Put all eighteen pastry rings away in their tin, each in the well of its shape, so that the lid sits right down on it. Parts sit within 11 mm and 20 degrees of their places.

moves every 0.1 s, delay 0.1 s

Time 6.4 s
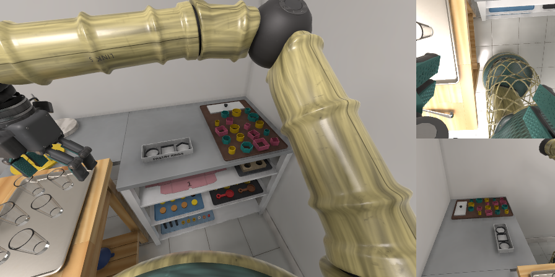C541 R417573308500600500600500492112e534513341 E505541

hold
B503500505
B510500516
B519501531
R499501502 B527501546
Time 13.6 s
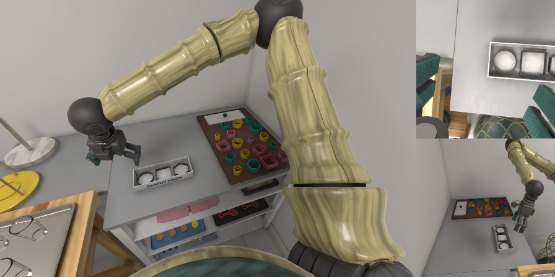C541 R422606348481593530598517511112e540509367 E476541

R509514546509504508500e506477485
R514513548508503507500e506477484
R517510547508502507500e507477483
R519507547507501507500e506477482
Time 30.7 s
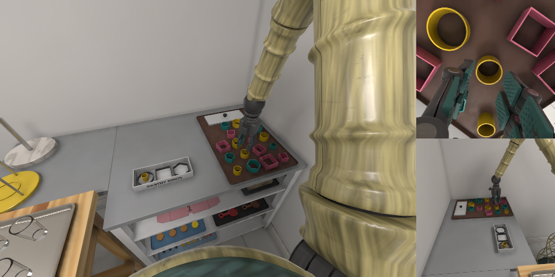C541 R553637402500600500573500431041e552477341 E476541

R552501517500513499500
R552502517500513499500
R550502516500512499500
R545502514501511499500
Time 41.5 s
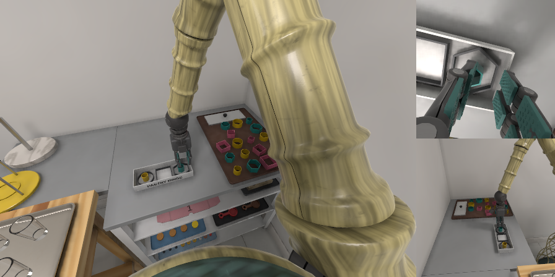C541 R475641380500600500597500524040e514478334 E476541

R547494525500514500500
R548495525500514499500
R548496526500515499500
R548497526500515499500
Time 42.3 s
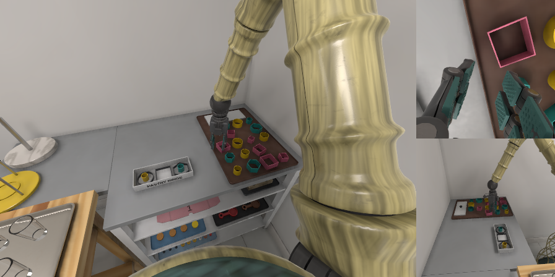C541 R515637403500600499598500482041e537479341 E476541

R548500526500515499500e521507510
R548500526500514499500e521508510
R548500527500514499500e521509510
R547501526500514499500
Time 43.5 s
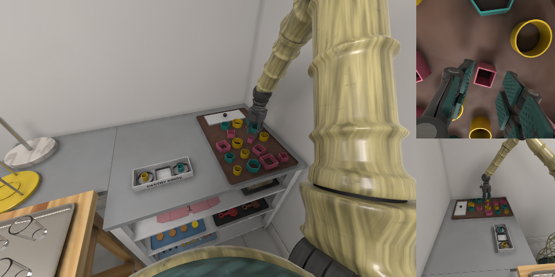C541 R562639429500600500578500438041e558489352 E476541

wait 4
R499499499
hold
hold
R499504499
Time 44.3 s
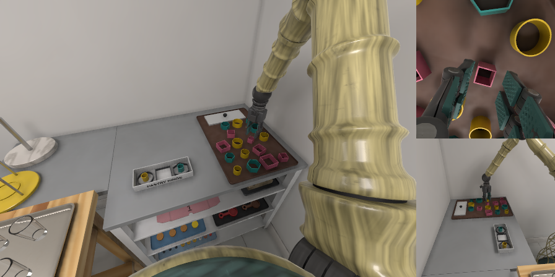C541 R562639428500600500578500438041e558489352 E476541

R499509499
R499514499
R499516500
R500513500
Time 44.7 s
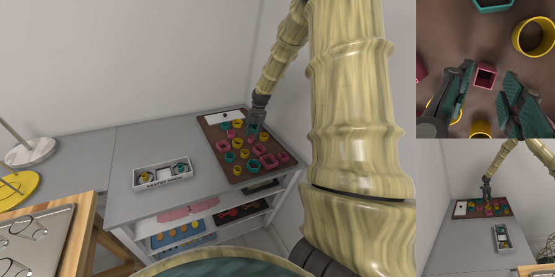C541 R562644428500600500578500438041e558492355 E476541

R500508499
R500503499
hold
R499499500500500500484
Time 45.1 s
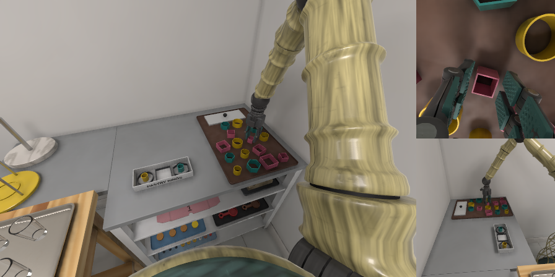C541 R562647428500600500578500438041e558493356 E476541

hold
R500500500
hold
hold
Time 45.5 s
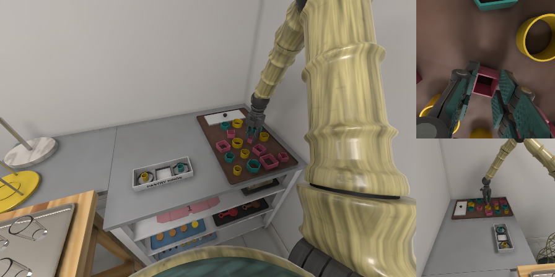C541 R562647428500600500578500438029e558493356 E476541

hold
R499493500
R499485499
R497477498
R491474495500498500500
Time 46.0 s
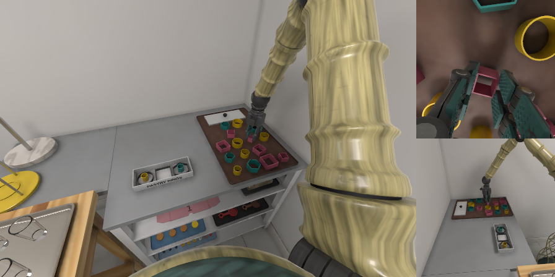C541 R562643428500600500578500438029e558490353 E476541

R478479489500494500500
R465486482500491500500
R457491478500490500500e481486486
R453493476499489500500e481488487
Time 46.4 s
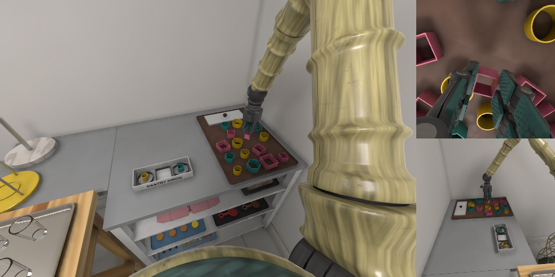C541 R550635422500600501584500446029e551482346 E476541

R453495476499488500500
R454496476500488500500
R453497476500489501500
R453497477500489501500
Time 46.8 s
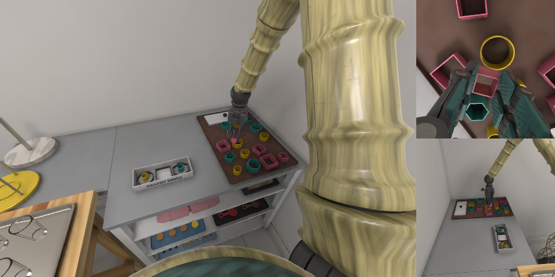C541 R530633412501600501592500462029e540478341 E476541

R453498476499488501500
R454499476499488500500
R454499477500489500500
R453499477500489501500
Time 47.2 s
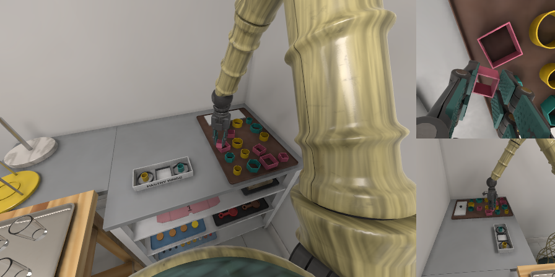C541 R511632402501600500597499477029e532476337 E476541

R454500476500488501500
R454500477500488501500
R454501477499488500500e480500493
R454501476499489500500
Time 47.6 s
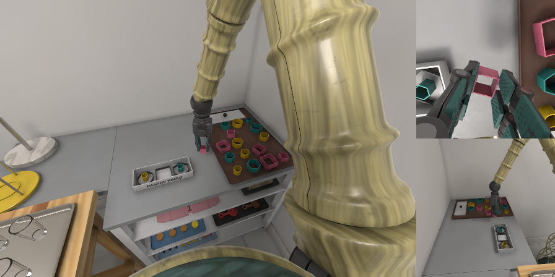C541 R491632392500600501600500494029e520475332 E476541

R453502476500489501500
R454502477500488501500
R454502477500488501500
R454504477500489501500
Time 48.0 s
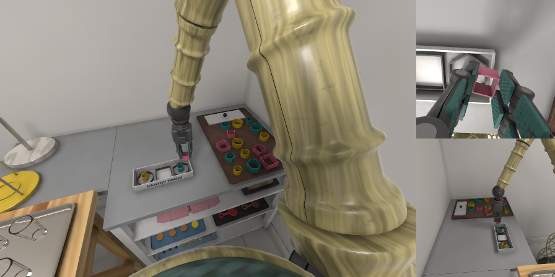C541 R467634380501600500599499515029e507476327 E476541

R456505479500490500500
R460506481499490500500
R471507485499492501500
R483507492500496501500
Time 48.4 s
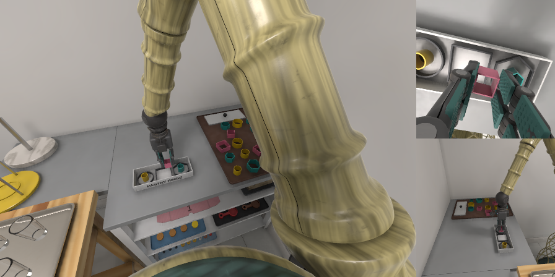C541 R449636370501600500595499530029e497479324 E476541

R494504497
hold
hold
hold
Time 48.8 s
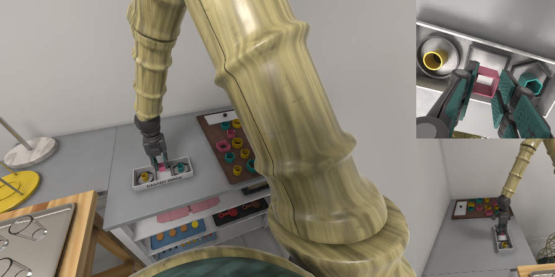C541 R446638369500600500595500532029e495480324 E476541

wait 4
R500500500499499500500
R499502500498499500500
R499504499498499499500
R500505499
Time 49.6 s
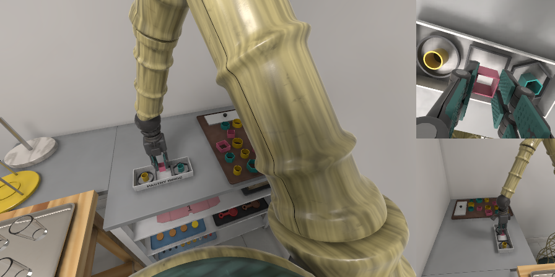C541 R446638369500600498595500532029e495481325 E476541

R500505499
R500505500
R500505500
R500504500
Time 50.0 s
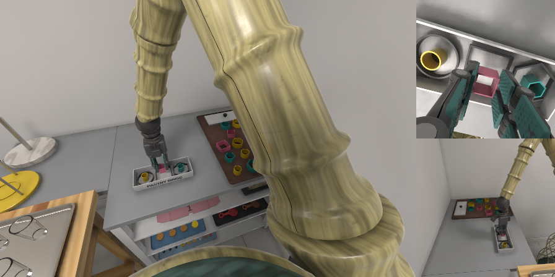C541 R446641369501600498594500533029e494482327 E476541

R500504500
R500504500
R500504500
R500504500
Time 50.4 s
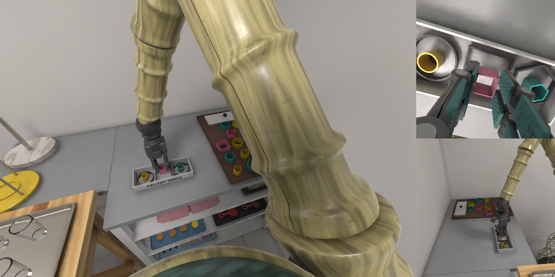C541 R446643369501600498594500533029e493483327 E476541

R500504500
R500504500
R500505499
R500505499
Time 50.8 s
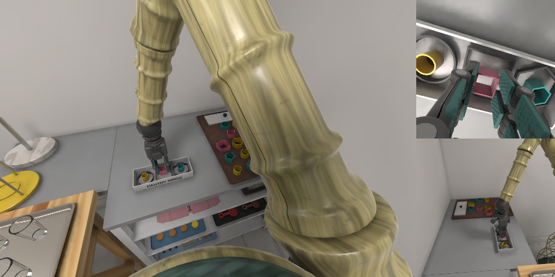C541 R446644369501600498594500533029e493484328 E476541

R500505500
R500505500
R500504500500500500510
R500502500500500500505
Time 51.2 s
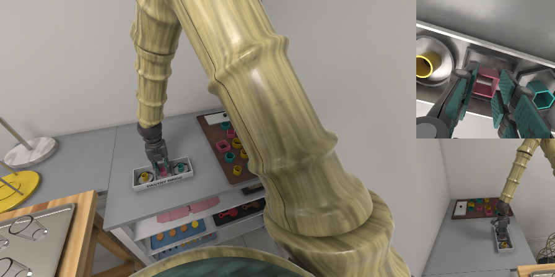C541 R446647369501600498594500533029e491486329 E476541

hold
hold
hold
hold
R500493500
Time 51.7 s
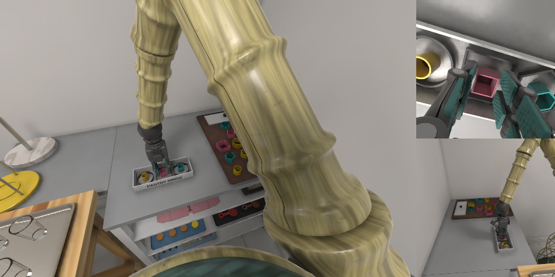C541 R446647369501600498594500533034e491486329 E476541

R502486500
R513483500
R526485500500500500514
R539488501
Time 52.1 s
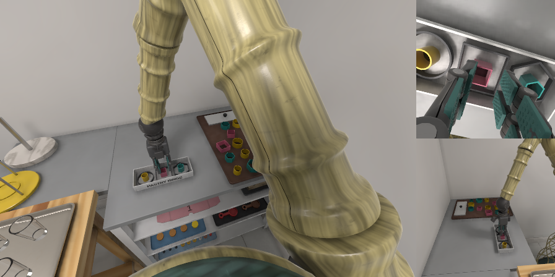C541 R452641369501600498594500533036e498481327 E476541

R547491501
R550494501500501500500
R551495502e537488505
R550496502500500500500e536490505
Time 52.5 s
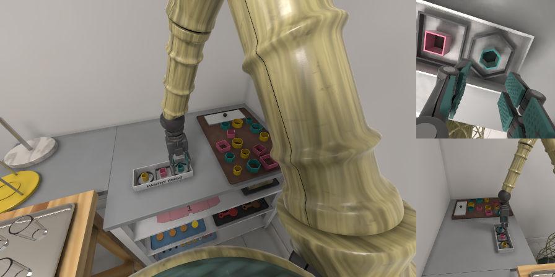C541 R471638370501600498595500532048e509476328 E476541

R550498502e533491502
R550498501e531492501
R551498501501500500500e532493501
R551499501e532494501
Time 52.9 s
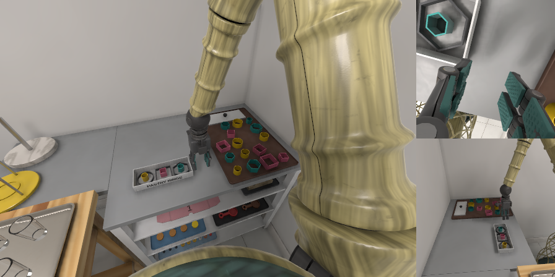C541 R497637371499600499595501532048e529471330 E476541

R551500502e532496501
R550500502e532497500
R550501501e532498500
R547502502e529499501
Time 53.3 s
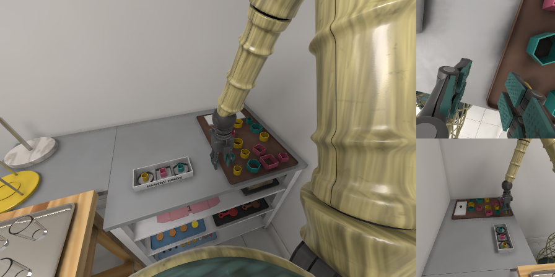C541 R516637372499600499595501532048e541470330 E476541

R543503502e526500501
R531504502501501499500e517501502
R519504501e508502502
R508502500e500501501
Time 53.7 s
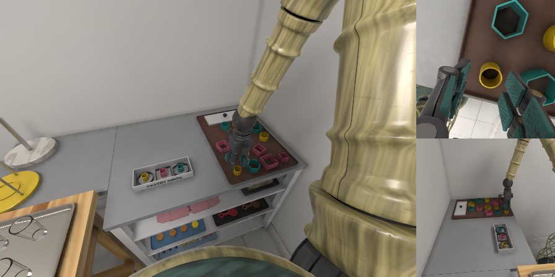C541 R534639373499600500595500531048e554470331 E476541

Re497500500
hold
hold
R500504501
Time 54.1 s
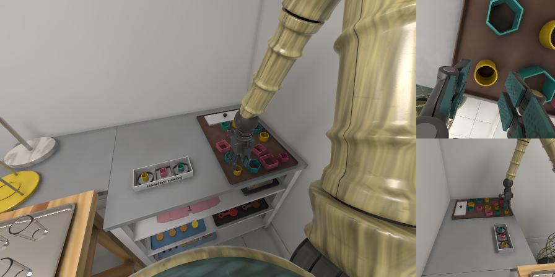C541 R534639373500600500595500531048e554470331 E476541

R500510501
R500515500
R500517500
R500513500
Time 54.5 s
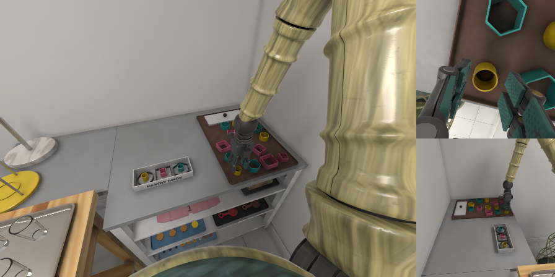C541 R535645373500600500595500531048e551474337 E476541

R500508500
R500503500
hold
hold
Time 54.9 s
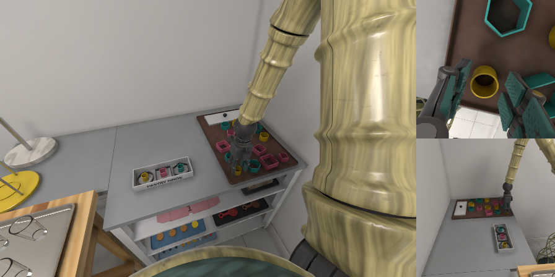C541 R535647373500600500595500531048e550476339 E476541

R500500499500500500482
hold
hold
hold
hold
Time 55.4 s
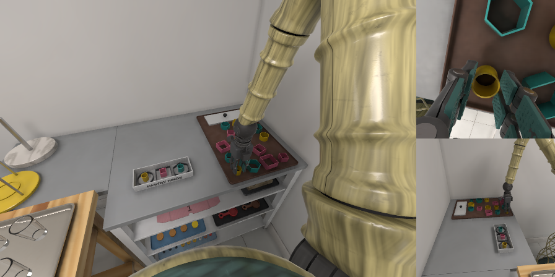C541 R534647373500600500595500531033e550476339 E476541

R499499500500500500496
hold
R500500500
hold
R500496500
R500489500
R498481499
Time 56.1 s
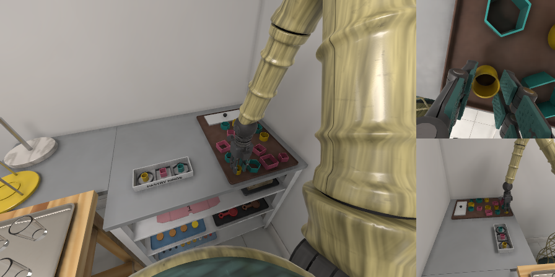C541 R535645373500600500595500531033e551474337 E476541

R494474499
R483476498
R467483497
R454489496
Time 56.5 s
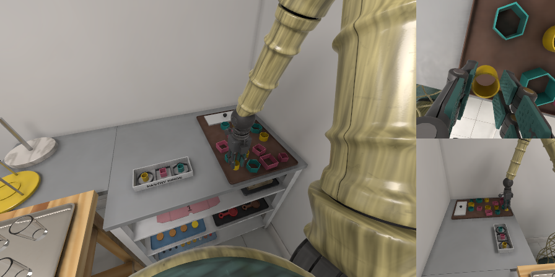C541 R526636372500600500595500531033e549468329 E476541

R449493496
R448495495
R448496495
R447497495
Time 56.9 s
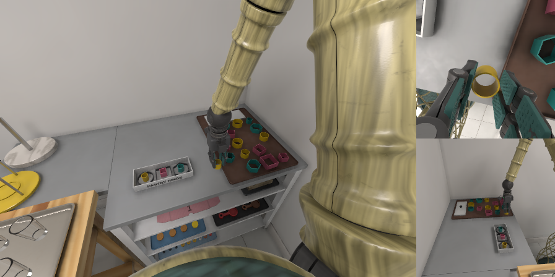C541 R507633370501600500595499531033e537468326 E476541

R446498496
R447499495
R447500496
R447501495500499500500
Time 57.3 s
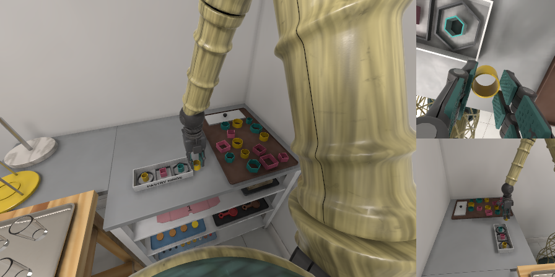C541 R483633368501600500595499532033e521469324 E476541

R447501495
R447501496e471509497
R447501496e472510497
R448503496e470511496
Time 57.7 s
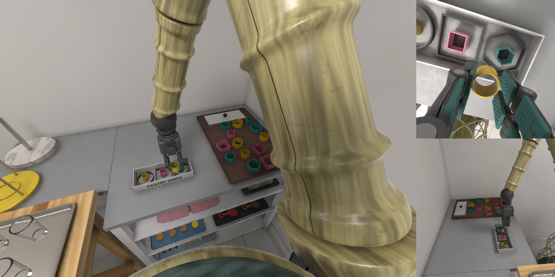C541 R460633365501600500595499532033e506473321 E476541

R447504496e469513496
R448505496501500501500e470514496
R452506496
R461507496
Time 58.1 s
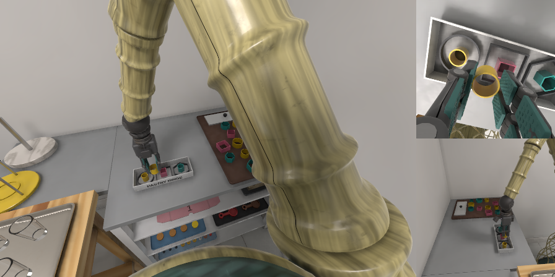C541 R437635363501600500595499532033e492478319 E476541

R475508497
R488506499
R496503500
hold
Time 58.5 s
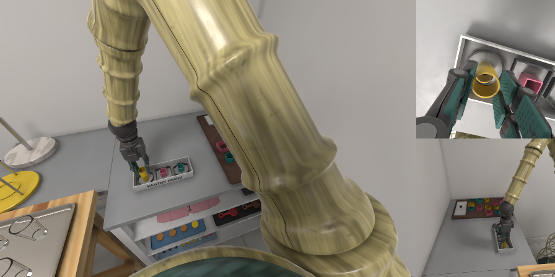C541 R427638362500600500595500532033e483483318 E476541

hold
hold
R500500499
R499502498
R499503498
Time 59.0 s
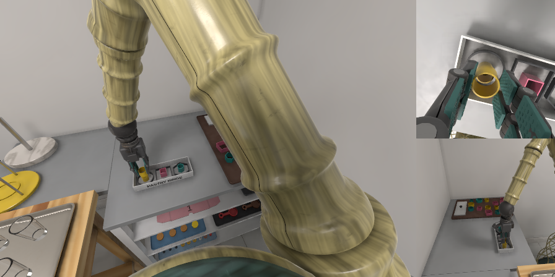C541 R427638362500600500595500532033e483483318 E476541

R500504499
R500504500
R500505500
R500505500
